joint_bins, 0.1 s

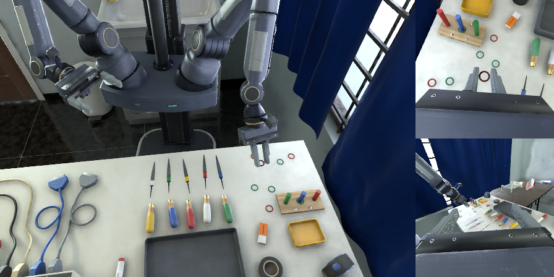R joints 18 11 1 137 90 64 26, 387 -90 1081, 48 88 -7, 88 -48 -2, 110. L joints 22 22 -2 124 56 -16 114, 452 377 879, 52 21 -83, 38 -93 0, 23. Torso joints 503. Camera 980 223 1616, -64 -2 -77, -4 100 0

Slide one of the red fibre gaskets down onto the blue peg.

128 128 128 128 128 128 128 255 121 132 115 118 144 138 112 49 128
